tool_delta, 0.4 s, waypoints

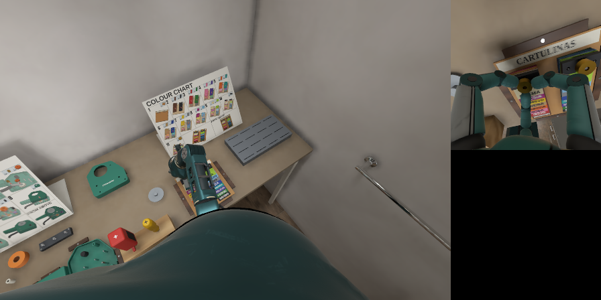R -167 820 375, 4 100 -1, 97 -4 -25, 24, tips 0 -22 135, 17 10 133, -17 10 134. Base. Head 9 57. Camera 852, 0 84 54, 100 0 0

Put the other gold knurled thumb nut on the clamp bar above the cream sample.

R503499500500504388502t500500500i502501502m499501501 B500500500 E499500
